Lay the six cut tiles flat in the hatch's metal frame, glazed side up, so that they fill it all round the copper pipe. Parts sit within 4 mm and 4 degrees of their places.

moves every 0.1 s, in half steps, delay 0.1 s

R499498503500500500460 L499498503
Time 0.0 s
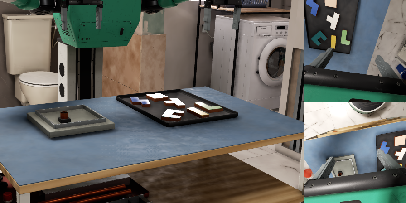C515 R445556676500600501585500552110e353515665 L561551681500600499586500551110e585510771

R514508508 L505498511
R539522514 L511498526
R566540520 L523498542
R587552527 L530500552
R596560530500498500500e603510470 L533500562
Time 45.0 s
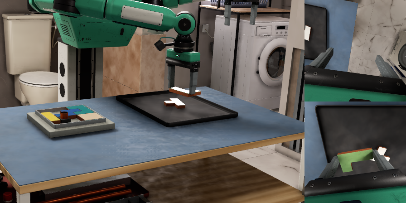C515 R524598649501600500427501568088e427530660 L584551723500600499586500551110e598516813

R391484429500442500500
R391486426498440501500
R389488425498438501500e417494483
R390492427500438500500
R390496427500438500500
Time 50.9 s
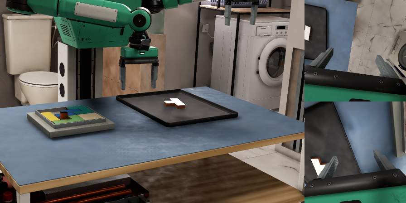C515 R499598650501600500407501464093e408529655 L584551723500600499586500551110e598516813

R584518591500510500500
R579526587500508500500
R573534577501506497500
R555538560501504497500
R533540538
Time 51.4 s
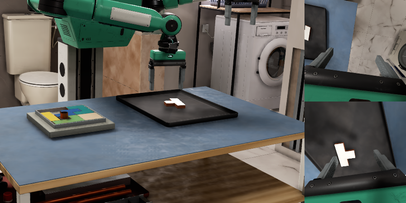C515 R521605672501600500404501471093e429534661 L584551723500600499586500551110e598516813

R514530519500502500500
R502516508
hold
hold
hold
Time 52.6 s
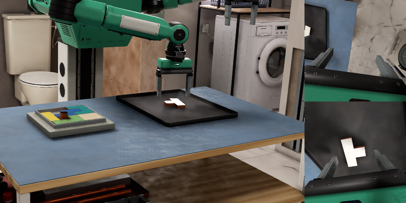C515 R524611676501600500404501472093e432536662 L584551723500600499586500551110e598516813

R498522501
R498524501
R496520500
R496510500
hold
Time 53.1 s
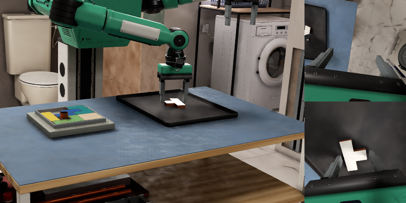C515 R524616676501600501404501472070e433539662 L584551723500600499586500551110e598516813

R498498501
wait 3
R498498501500500500460
R498498501500500500460
R496498500500500500460
R496498500500500500490
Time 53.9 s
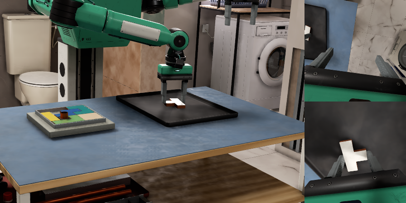C515 R524616676501600500404501472058e433539662 L584551723500600499586500551110e598516813

R493482497500500500490
R487454494500500500490
R464434480500492500500
R432434462502476499500
R406444443502462499500
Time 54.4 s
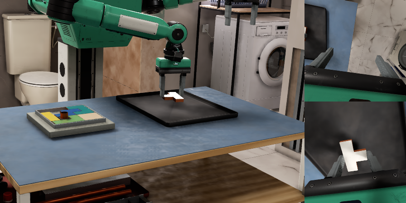C515 R519607673501600500405501468058e424533659 L584551723500600499586500551110e598516813

R395460435500450500500
R392470435500440500500e399482480
R392478435500432500500
R392484435500428500500
R389490434500424500500
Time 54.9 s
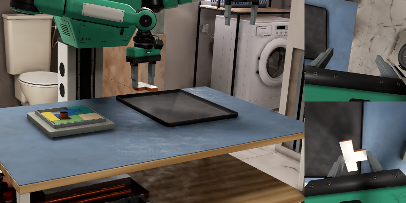C515 R492598655501600501434501424058e395529654 L584551723500600499586500551110e598516813

R391492433500422500500
R390494431500420500500
R391500433498422501500e410500513
R391504433498424501500
R391506433500428500500
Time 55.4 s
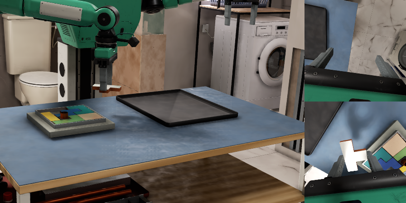C515 R466597639501600501493501400058e373530656 L584551723500600499586500551110e598516813

R392512435500436500500
R399520438500444500500
R410526445500454500500
R429530457498468501500
R453534473498484501500e479510508
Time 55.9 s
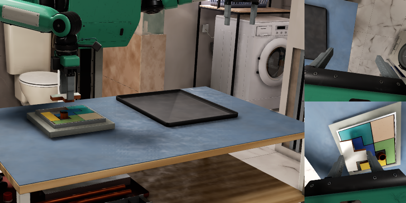C515 R437603620501600501550501413058e352535662 L584550723500600499586500551110e598516813

R478526488e495504503
R493510497
R498500501
hold
hold
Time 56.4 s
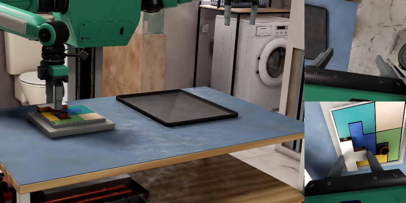C515 R432607618500600501553501415058e351535663 L584551723500600499586500551110e598516813

R499498503
hold
R500498504
R502498503
hold
R499498503
hold
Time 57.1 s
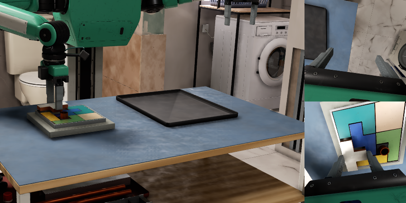C515 R432607618500600501553501415058e351535663 L584551723500600499586500551110e598516813

R499498503
R500500504
R501504506
R500506504
R499506503
R498504501499500498500
R499504503
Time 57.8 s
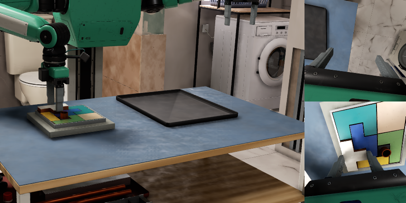C515 R433609618500600501553501415058e351536663 L584551723500600499586500551110e598516813

R499506503
R501506502
hold
hold
hold
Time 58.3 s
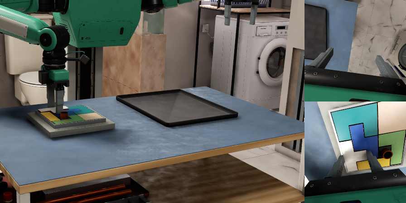C515 R433611618501600500553500415058e351537663 L584551723500600499586500551110e598516813

R498498501500500500510
R498498501500500500505
hold
hold
R499480503
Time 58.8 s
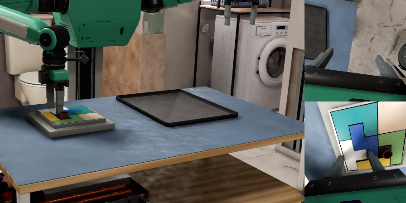C515 R433611618501600501553500415063e351537663 L584551723500600499586500551110e598516813

R501448502
R517416501
R545398496
R566394493e564456477
R573404493499500503500
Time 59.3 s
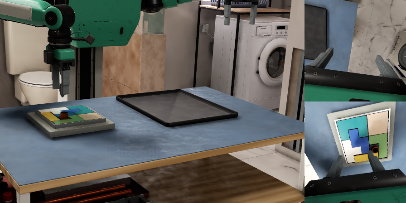C515 R441590617501600501553500415063e357529661 L584550723501600499586500551110e598516813

R560418494
R538434498
R516458500
R503482501
hold
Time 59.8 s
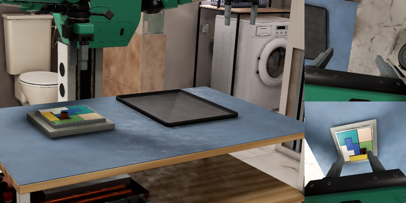C515 R450576616500600500553500415063e366523658 L584550723500600499586500551110e598516813

hold
hold
hold
hold
hold
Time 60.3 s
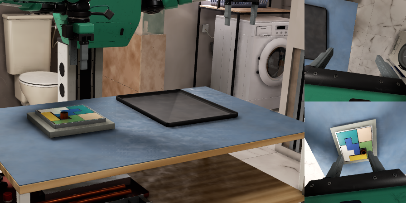C515 R450576616500600500553500415063e366523658 L584551723500600499586500551110e598516813

hold
hold
hold
hold
hold
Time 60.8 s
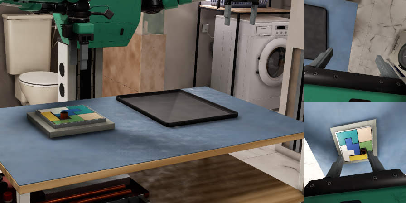C515 R450576616500600500553500415063e366523658 L584551723500600499586500551110e598516813

done
